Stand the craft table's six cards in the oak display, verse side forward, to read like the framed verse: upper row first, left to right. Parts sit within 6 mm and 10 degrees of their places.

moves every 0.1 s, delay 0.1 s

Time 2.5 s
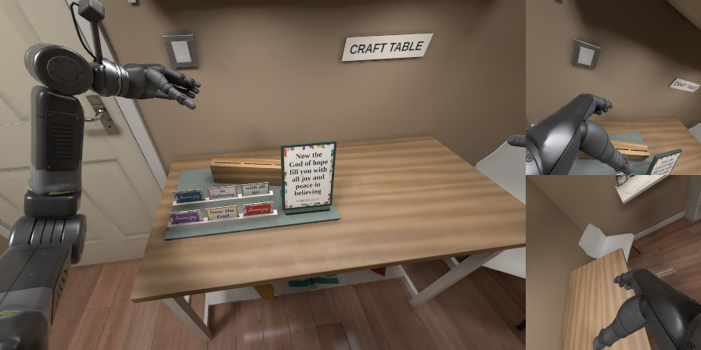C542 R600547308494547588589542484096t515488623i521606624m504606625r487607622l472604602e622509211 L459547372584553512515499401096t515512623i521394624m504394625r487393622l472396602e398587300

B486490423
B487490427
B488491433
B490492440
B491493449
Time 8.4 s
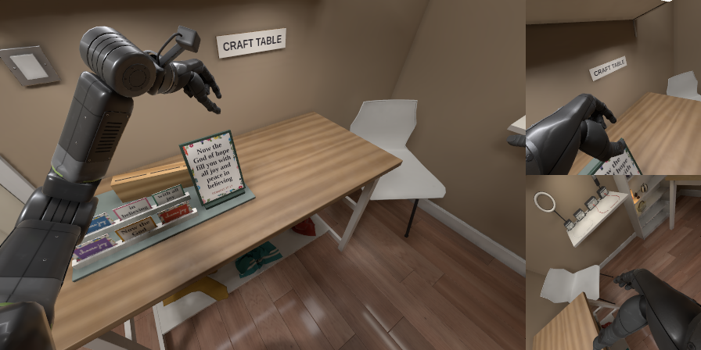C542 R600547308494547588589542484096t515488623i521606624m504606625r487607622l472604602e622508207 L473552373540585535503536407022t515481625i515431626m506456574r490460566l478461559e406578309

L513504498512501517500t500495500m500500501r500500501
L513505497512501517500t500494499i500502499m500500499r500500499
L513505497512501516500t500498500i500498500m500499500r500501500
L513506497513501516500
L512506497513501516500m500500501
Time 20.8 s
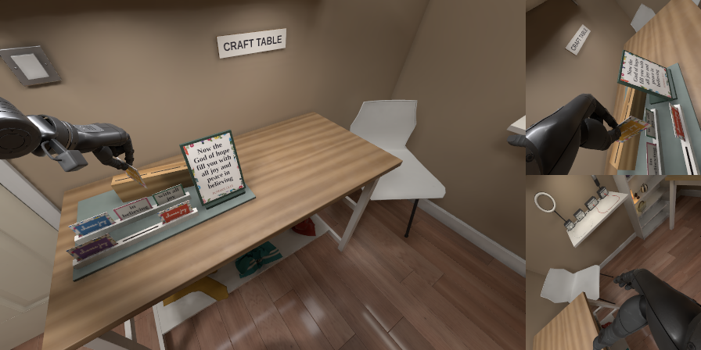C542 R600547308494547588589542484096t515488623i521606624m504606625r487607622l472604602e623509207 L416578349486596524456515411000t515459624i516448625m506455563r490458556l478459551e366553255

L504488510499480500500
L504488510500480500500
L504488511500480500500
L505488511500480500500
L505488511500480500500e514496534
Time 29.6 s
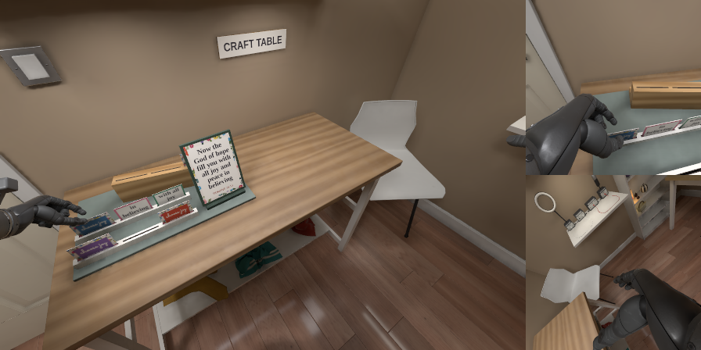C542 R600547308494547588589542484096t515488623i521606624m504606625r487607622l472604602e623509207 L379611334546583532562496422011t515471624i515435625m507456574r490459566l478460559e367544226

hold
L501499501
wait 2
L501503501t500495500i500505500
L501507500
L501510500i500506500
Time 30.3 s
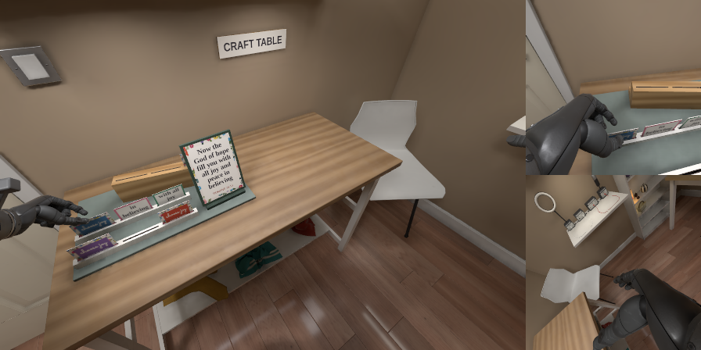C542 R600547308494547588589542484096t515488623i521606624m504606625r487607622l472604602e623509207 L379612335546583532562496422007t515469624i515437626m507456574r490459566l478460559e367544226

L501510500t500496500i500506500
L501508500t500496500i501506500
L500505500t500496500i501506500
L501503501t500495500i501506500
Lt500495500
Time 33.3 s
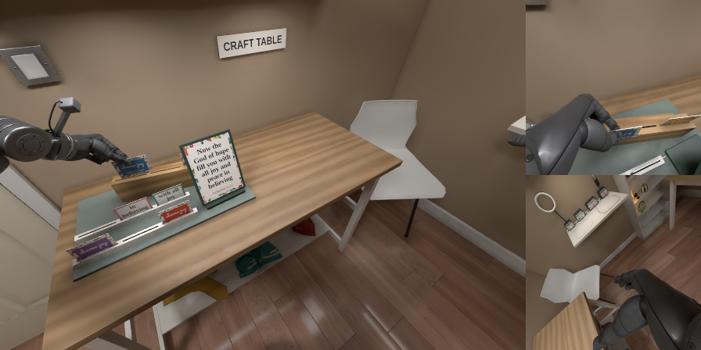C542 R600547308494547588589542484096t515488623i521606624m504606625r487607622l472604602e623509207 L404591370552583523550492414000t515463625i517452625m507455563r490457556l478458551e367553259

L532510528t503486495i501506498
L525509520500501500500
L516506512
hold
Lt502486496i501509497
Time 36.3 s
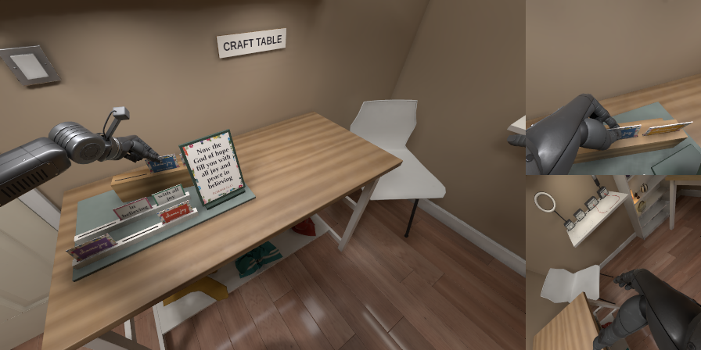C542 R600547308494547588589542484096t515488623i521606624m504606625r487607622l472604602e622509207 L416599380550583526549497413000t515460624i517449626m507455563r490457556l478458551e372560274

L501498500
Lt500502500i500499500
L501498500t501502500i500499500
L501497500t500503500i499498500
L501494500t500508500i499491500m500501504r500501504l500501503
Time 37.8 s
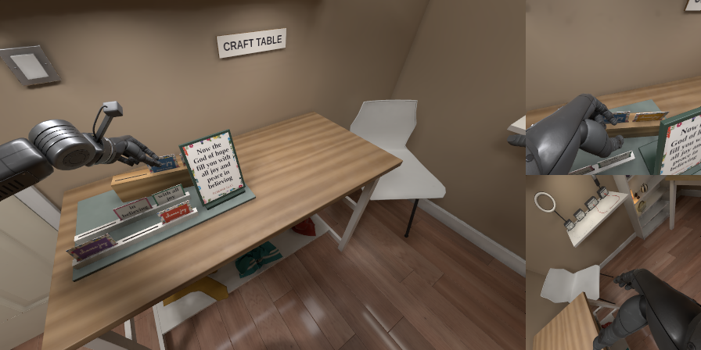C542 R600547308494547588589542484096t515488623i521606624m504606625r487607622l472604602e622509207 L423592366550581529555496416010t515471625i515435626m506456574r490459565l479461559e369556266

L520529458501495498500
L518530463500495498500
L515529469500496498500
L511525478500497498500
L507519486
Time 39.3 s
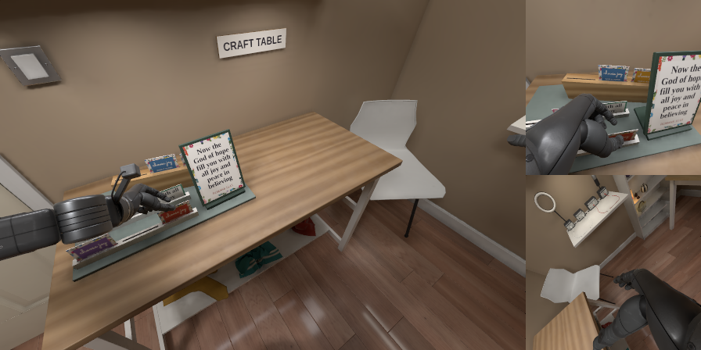C542 R600547308494547588589542484096t515488623i521606624m504606625r487607622l472604602e622509207 L433611344550579535562495422010t515471625i515435626m506456574r490459565l479461559e367553258

hold
L501503500t500494500i500506500
L501507500
L500511500t500494500i500507500
L500511500t500495500i501507500
L501508500t500495500i501507500
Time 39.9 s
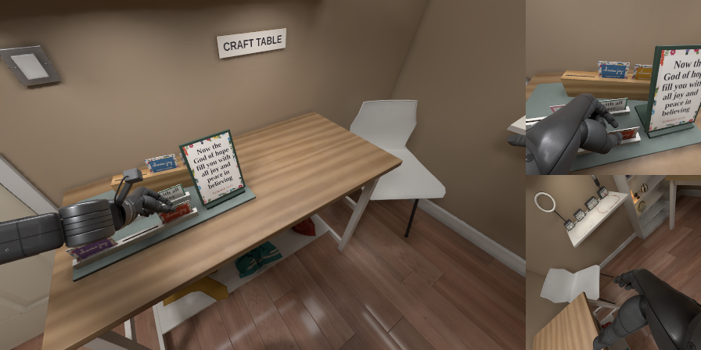C542 R600547308494547588589542484096t515488623i521606624m504606625r487607622l472604602e622509207 L433614344550579535562495422001t515465625i516442626m506456574r490459565l479461559e367554259

L501505500t500495500i501507499
Lt500495500
Lt500497499i501504499
Lt500493497i501508497m500500498r500500499l500500499
Lt501489495i502513495m500500497r500500497l500500497
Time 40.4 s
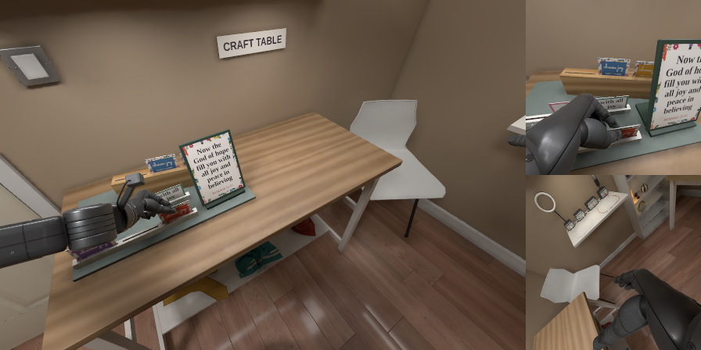C542 R600547308494547588589542484096t515488623i521606624m504606625r487607622l472604602e622509207 L433616344550579535562495422000t515461625i517448626m506456574r490459565l479461559e367554260

L500497501m500500497
L501492501t501488496m500500497r500500497
L501485501m500500497r500500497l501499498
L501483500m500500497l501499498
L500487500m500500497r500500497l501499498
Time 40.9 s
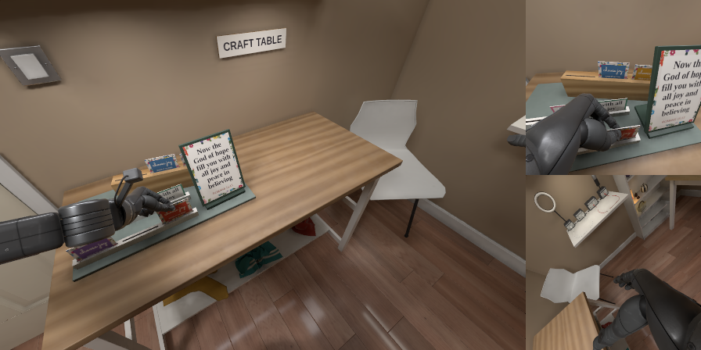C542 R600547308494547588589542484096t515488623i521606624m504606625r487607622l472604602e622509207 L433612344550579535562495422000t515460624i517449625m506456569r490459561l479460555e367554259

Lt502489496m500500497l500500498
Lm500500497r500499497l500500498
hold
Lm500500497l500499498
L498495503
L495488506m500499498r500499499
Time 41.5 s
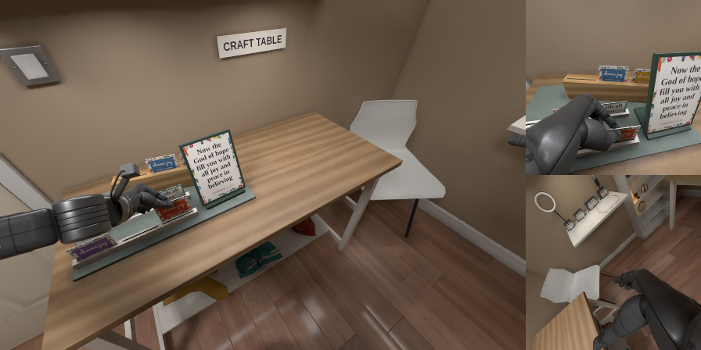C542 R600547308494547588589542484096t515488623i521606624m504606625r487607622l472604602e622509207 L433610344550579535562495422000t515460624i517449625m506456565r490459557l479460553e367553258

L488480511
L480474515500501500500e497496487
L471471518500503500500e498495484
L464471520501505500500e498494483
L458474522501505501500
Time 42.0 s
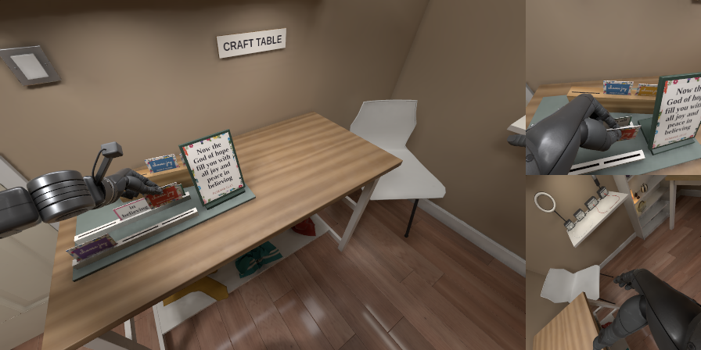C542 R600547308494547588589542484096t515488623i521606624m504606625r487607622l472604602e622509207 L427602349551579535561495421000t515460624i517449625m506455563r490458556l478459551e366551254

L455476523501505501500
L455482524500506501500
L454487526501507501500
L458495527501507501500
L464504528501506501500
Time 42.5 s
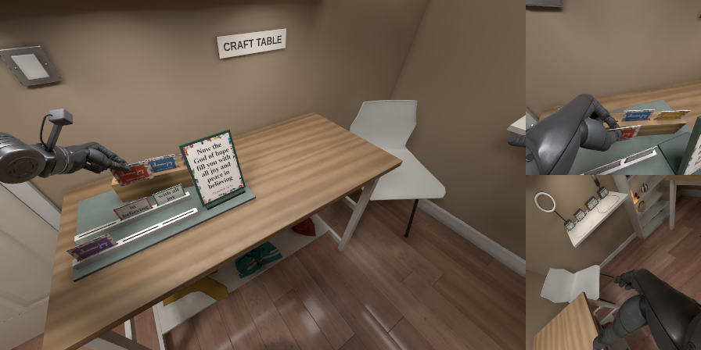C542 R600547308494547588589542484096t515488623i521606624m504606625r487607622l472604602e623509207 L403590361554579530552497415000t515460624i517449625m506455563r490458556l478459551e366549251

L476511524
L489516519
L498513511
L501506505
L501500501501500500500
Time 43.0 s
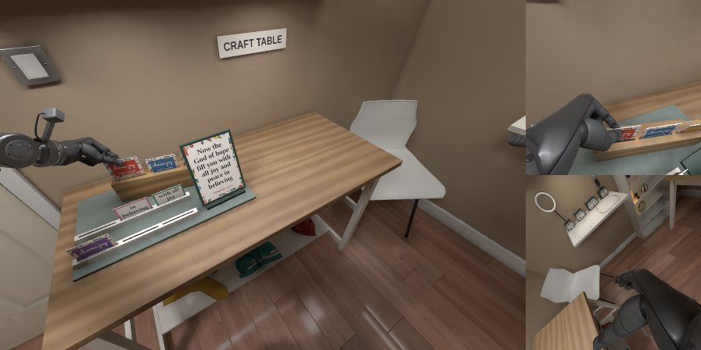C542 R600547308494547588589542484096t515488623i521606624m504606625r487607622l472604602e623509207 L392595372555579527547497412000t515460624i517449625m506455563r490458556l478459551e367553259

hold
hold
hold
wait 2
L502499499
hold
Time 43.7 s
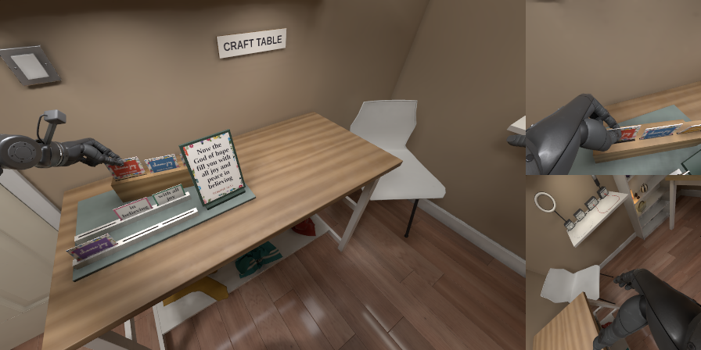C542 R600547308494547588589542484096t515488623i521606624m504606625r487607622l472604602e623509207 L392595372555579528547498412000t515460624i517449625m506455563r490458556l478459551e367553259

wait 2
L501500500
L501501500499500500500
L501501500
L501501501
L501502501
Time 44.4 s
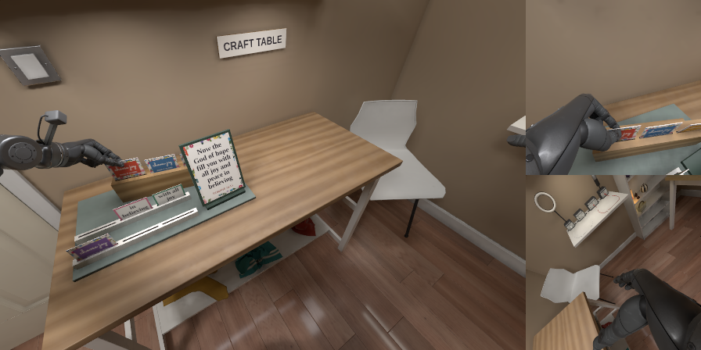C542 R600547308494547588589542484096t515488623i521606624m504606625r487607622l472604602e623509207 L392596372555579527547497412000t515460624i517449625m506455563r490458556l478459551e367553259

L501503500
L501504500
L501504500
L501504500
L501504500
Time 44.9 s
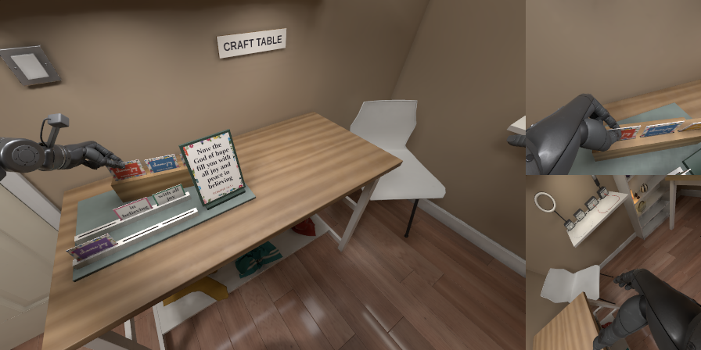C542 R600547308494547588589542484096t515488623i521606624m504606625r487607622l472604602e623509207 L392598372555579527547497412000t515460624i517449625m506455563r490458556l478459551e367553259

hold
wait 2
Lt501494498i501505498
Lt501500500i500501500
Lt500501500i500499500
L501498501t500502500i500499500
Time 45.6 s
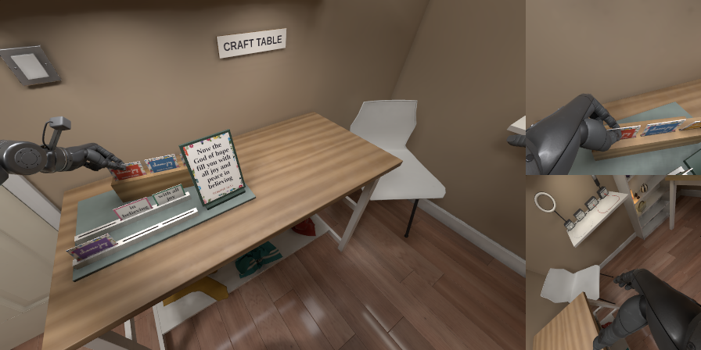C542 R600547308494547588589542484096t515488623i521606624m504606625r487607622l472604602e623509207 L392599372555579527547497412000t515461624i516448626m506455563r490458556l478459551e367553259

Lt500502500i500497500
L501497500t500502499i499495500
L501494500t501508499i498484500m500501504r500501502l500501501
L501490500t500510500i498485498m500501506r500502506l500502505
L501486500t500506501i499488499m500501504
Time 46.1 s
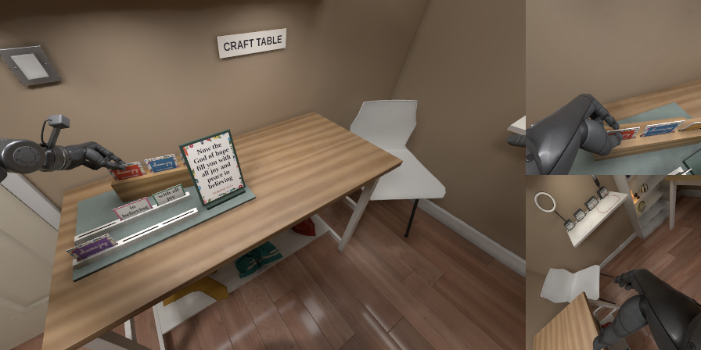C542 R600547308494547588589542484096t515488623i521606624m504606625r487607622l472604602e623509207 L392598372555579527547497412004t515468624i516442626m506456565r490459558l478459552e367553259

L501484500500501501500t500501500i500496500m500500506l500501503
L500487500500504502500t500499500m500500505r500500502l501500502
L498491499499507502500i500501500m500500505r500500502
L498493498499511503500l501500502
L499493498500514504500m500500502r500500502l500500502
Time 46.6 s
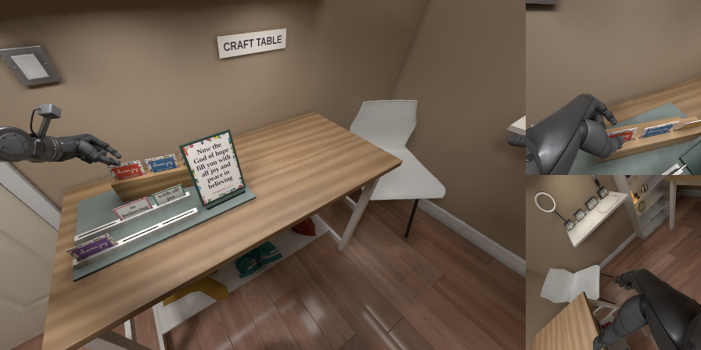C542 R600547308494547588589542484096t515488623i521606624m504606625r487607622l472604602e623509207 L391592371555580523541498409011t515472624i516435625m506457573r490460564l479461557e367553260

L500493498501517506500r500500502
L501494497501518508500l500500501
L502495497502519509500l500500501
L504496497503518510500
L504497496504517510500
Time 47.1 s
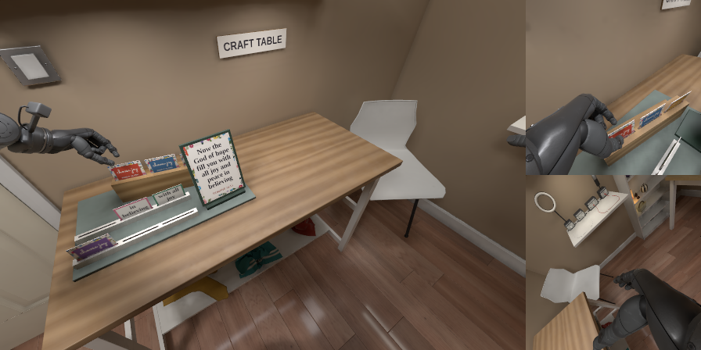C542 R600547308494547588589542484096t515488623i521606624m504606625r487607622l472604602e623509207 L391590369549586509512503401011t515471624i515435625m506457574r490460566l479461559e368555263

L505498496505517510500
L505499496507517510500
L505499496508516510500
L506499495509516509500
L506500496510516508500
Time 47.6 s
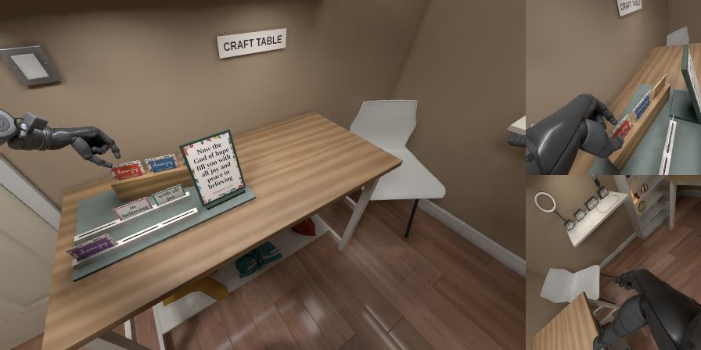C542 R600547308494547588589542484096t515488623i521606624m504606625r487607622l472604602e623509207 L393590367535593506482514403011t515471624i515435625m506457574r490460566l479461560e368555264

L506501496511516507500
L506501496511516506500
L506501495511516505500
L506502495512516505500
L506502495512516504500
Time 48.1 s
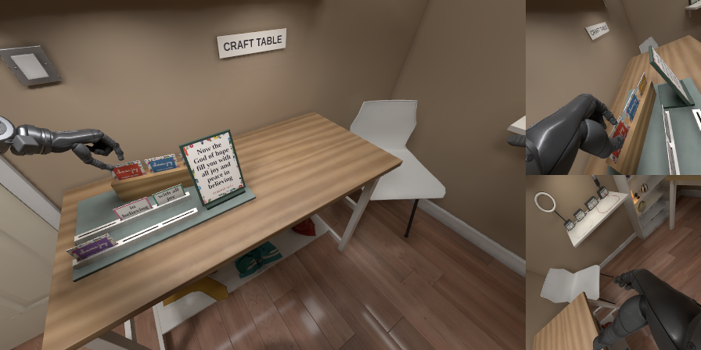C542 R600547308494547588589542484096t515488623i521606624m504606625r487607622l472604602e623509207 L395590365528595516453528416011t515471624i515435625m506457574r490460566l479461560e368554262

L507502496512516503500
L506502496512516502500
L506503496512517501500
L506503496512517501500
L507504497512517501500
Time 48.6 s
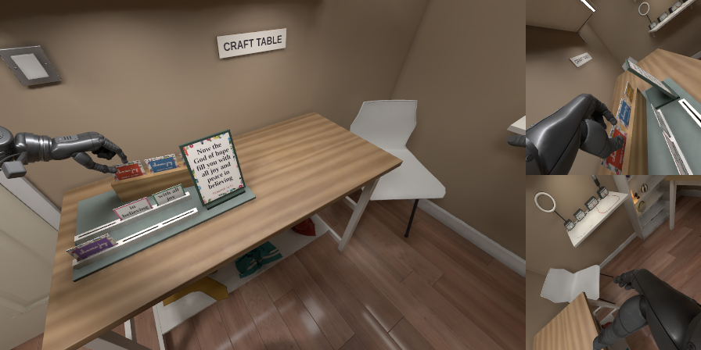C542 R600547308494547588589542484096t515488623i521606624m504606625r487607622l472604602e623509207 L398592363530591528431541440011t515471624i515435625m506457574r490460566l479461560e368554261

L507504497511517501500
L507504497510518501500
L507504497510518502500
L508504497510518502500
L508504497510518503500
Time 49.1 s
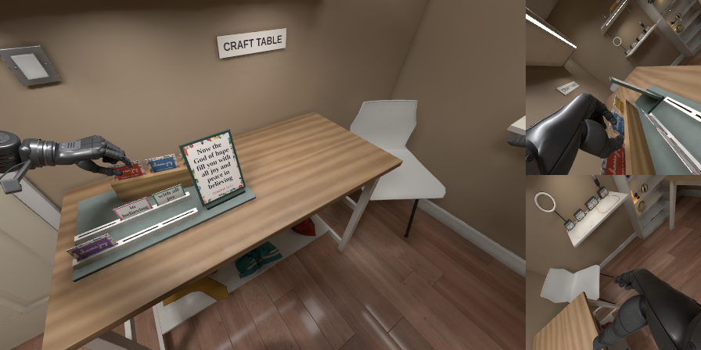C542 R600547308494547588589542484096t515488623i521606624m504606625r487607622l472604602e623509207 L401594362538586535417548473011t515471624i515435625m506457574r490460566l479461560e369557266

L509505498509518504500
L509505498508518505500
L509505498507518506500e507502518
L509505498507518507500e508501517
L510504499507518508500
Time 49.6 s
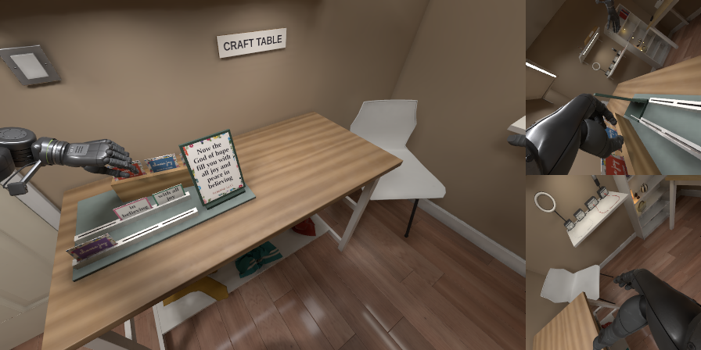C542 R600547308494547588589542484096t515488623i521606624m504606625r487607622l472604602e623508207 L405597361542584534410542508011t515471624i515435625m506457574r490460566l479461560e372560274

L511506498506517509500
L511506498505517510500
L511505499504516511500
L512505500503516512500
L513506500502516513500
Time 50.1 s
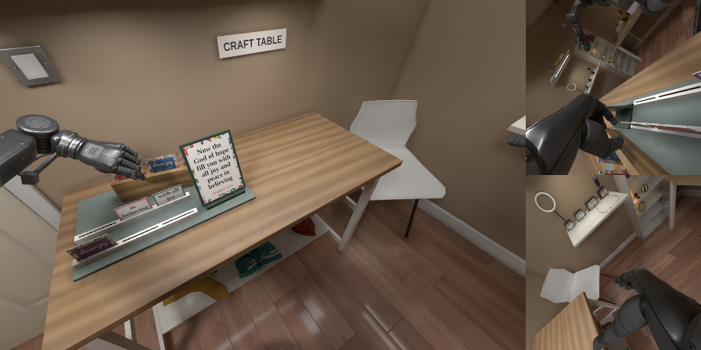C542 R600547308494547588589542484096t515488623i521606624m504606625r487607622l472604602e623508207 L410600360538587531411525538011t515471624i515435625m506457574r490460566l479461560e376561282

L513507500500515514500
L514507500498515514500
L514507501496515513500
L514507502494515513500
L513507502492514513500
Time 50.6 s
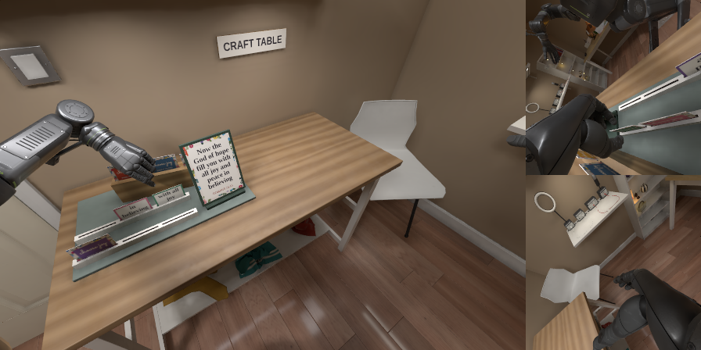C542 R600547308494547588589542484096t515488623i521606624m504606625r487607622l472604602e623508207 L416605360524595520421507561011t515471624i515435625m506457574r490460566l479461560e383561292

L514507503490513512500
L513508503488512511500
L513508503488511509500e535496529
L512507503488509508500e536489526
L509505502490507506500e534484523
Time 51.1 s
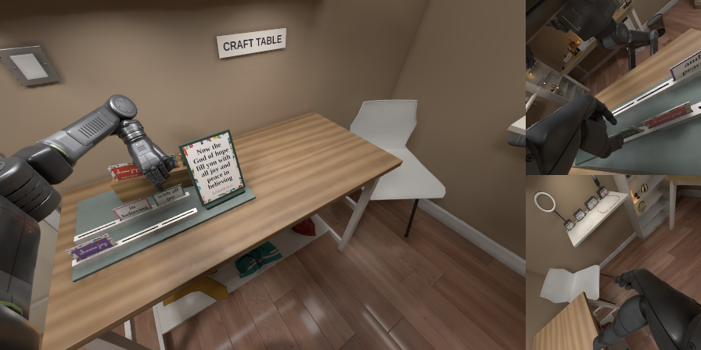C542 R600547308494547588589542484096t515488623i521606624m504606625r487607622l472604602e622508207 L422609360508600497435507576011t515471624i515435625m506457574r490460566l479461560e398561307

L506502502493505504500e529484518
L502500501497502502500e516489509
hold
L499499499500500501500
hold
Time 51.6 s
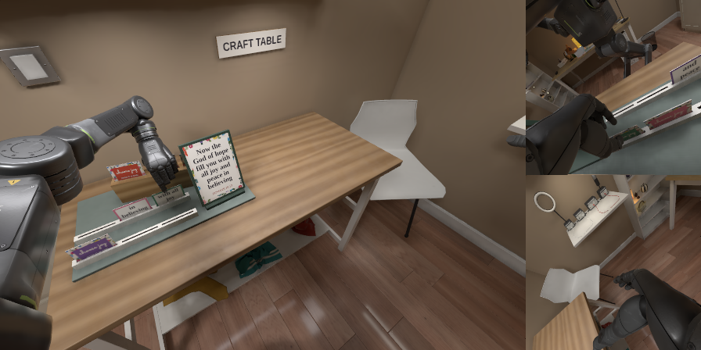C542 R600547308494547588589542484096t515488623i521606624m504606625r487607622l472604602e622508207 L423611361502599489439510579011t515471624i515435625m506457574r490460566l479461560e409555314

hold
L501503499t500495500i500504500
L501507499
L500509498t500495500i500504500
L500509498t500496500i500504500
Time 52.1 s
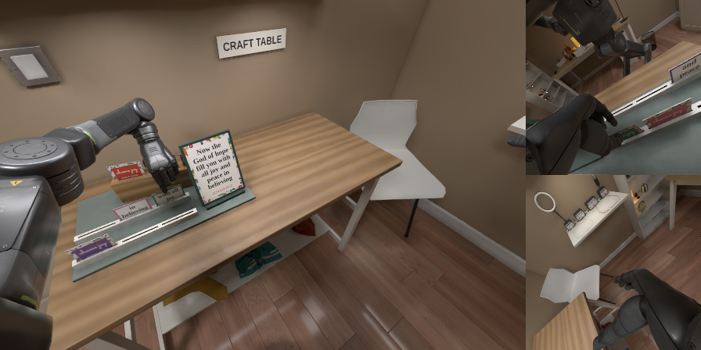C542 R600547308494547588589542484096t515488623i521606624m504606625r487607622l472604602e622508207 L423613361501599489439510579005t515467624i516438625m506457574r490460566l479461560e409556314

L500507499t500496500i500504500
L500505499t500496500i501505500
Lt500496500i501505500
L500500499t500496500i501505500
Lt500496500i500505500
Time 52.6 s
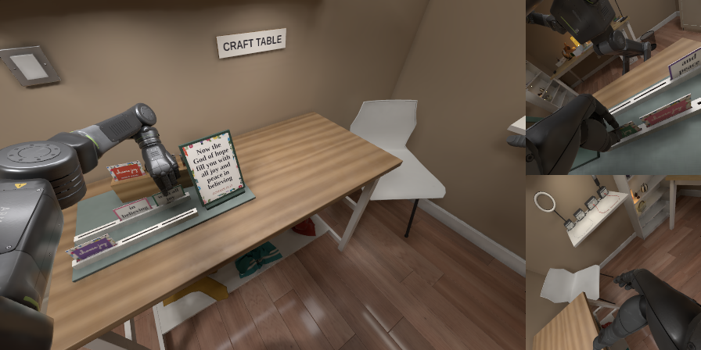C542 R600547308494547588589542484096t515488623i521606624m504606625r487607622l472604602e622509207 L423616361501599488439510579000t515462624i516445626m506457574r490460566l479461560e409558314

Lt500498500i500503500
L500495500t500496498i500505498m500500499l500500499
L500491500t501491496i502509496m500500497r500500497l500500497
L500485500t501489495i502510495l501500497
L500483499t501489496m500500497r500500497
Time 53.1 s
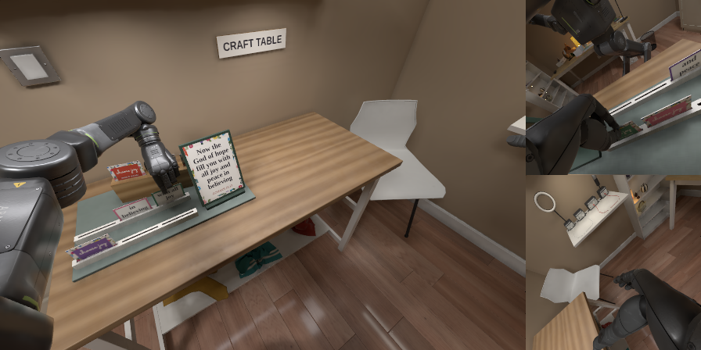C542 R600547308494547588589542484096t515488623i521606624m504606625r487607622l472604602e622508207 L423614361501599488439510579000t515459624i517448625m506456572r490460564l478461558e410557314

L500486499m500500497r500500497l501499498
Lm500500497l501499498
Lt501491497m500500497r500500497l500500498
Lm500500497r499500497l500500498
hold
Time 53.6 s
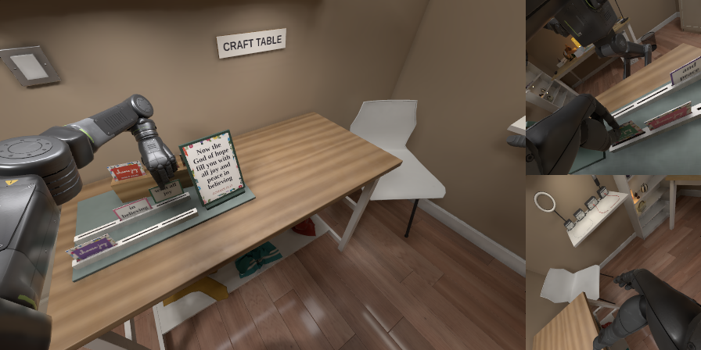C542 R600547308494547588589542484096t515488623i521606624m504606625r487607622l472604602e622508207 L423610361501599489439510579000t515459623i517447625m506456568r491460560l479460554e409555314

Lm500500497r500499498l500499498
hold
L500499498e499496500
Lm500499498r499499498l500499499
hold
hold
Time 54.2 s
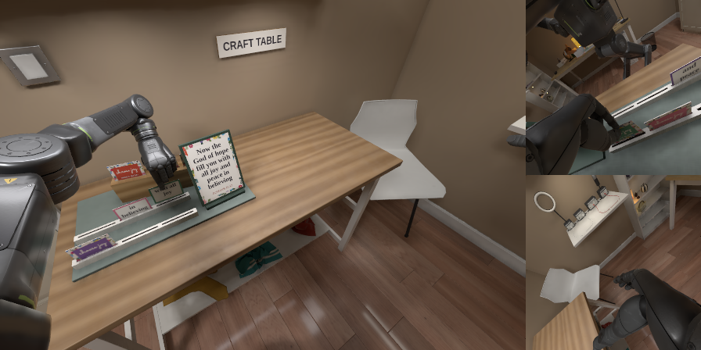C542 R600547308494547588589542484096t515488623i521606624m504606625r487607622l472604602e622508207 L423610361501599488439510579000t515459624i517447625m506456564r490459557l479459552e409554314

L499495498501499497500r500498499
L498492497502497493500
L497487496504494490500
L497485495504492487500
L497483495504490485500
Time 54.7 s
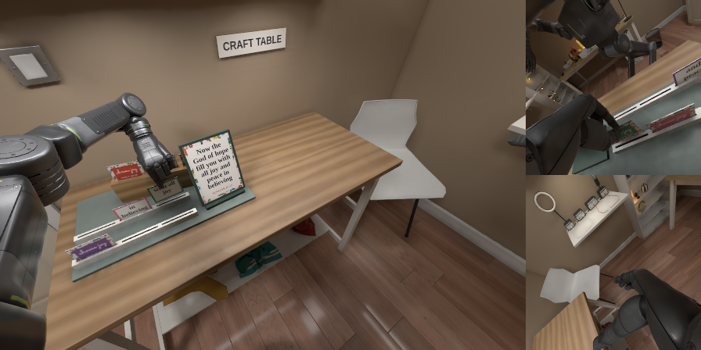C542 R600547308494547588589542484096t515488623i521606624m504606625r487607622l472604602e622508207 L423607360510599491437513577000t515459624i517447625m506455563r490457556l478458551e404553311

L497483495504489484500
L497483495504488484500
L497483496502487485500
L498483496501486485500
L498484497500485486500
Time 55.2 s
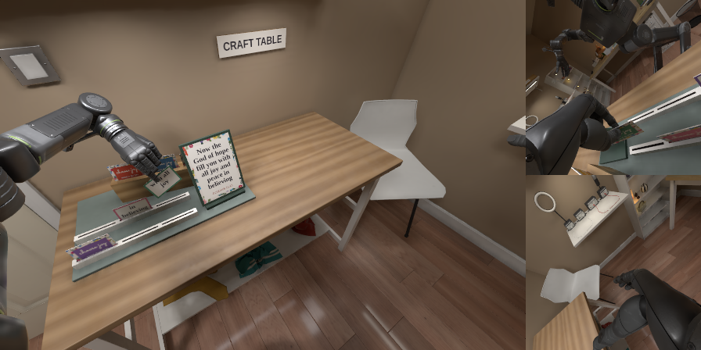C542 R600547308494547588589542484096t515488623i521606624m504606625r487607622l472604602e622509207 L423598358536593502428526564000t515459624i517447625m506455563r490457556l478458551e391554301

L498484498499483488500
L499484499497482490500
L500485499496482493500
L500485499495481495500
L500486500494480498500
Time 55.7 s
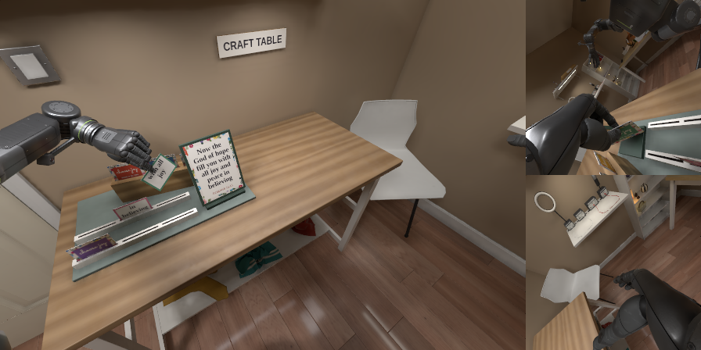C542 R600547308494547588589542484096t515488623i521606624m504606625r487607622l472604602e623509207 L422591358551585513419542540000t515459624i517447625m506455563r490457556l478458551e381555290

L501486501494480500500
L502487502494481501500
L502488502494481503500
L502489502494481504500
L502489502494481505500
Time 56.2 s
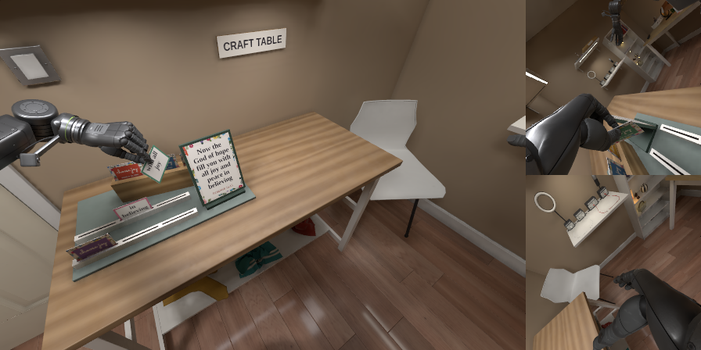C542 R600547308494547588589542484096t515488623i521606624m504606625r487607622l472604602e623508207 L422584359545587520411545506000t515459624i517447625m506455563r490457556l478458551e374554279

L502490503494482506500
L502490504494482507500
L502491504494482507500
L503491504494482507500
L503492505494481507500
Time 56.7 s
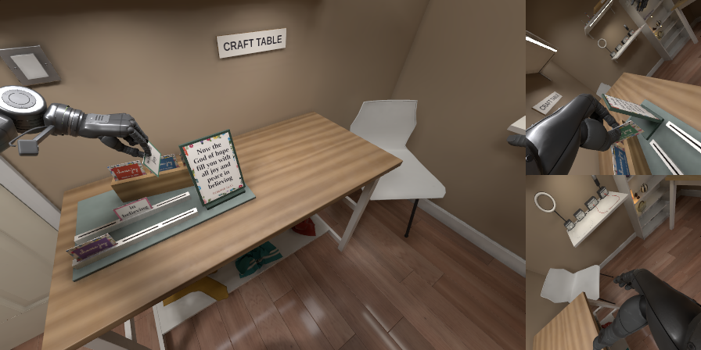C542 R600547308494547588589542484096t515488623i521606624m504606625r487607622l472604602e623508207 L422580361528593523410534472000t515459624i517447625m506455563r490457556l478458551e371553273

L503492505494481507500
L502493505494481507500
L503493506494482506500
L503494507494481505500
L502494507494481505500
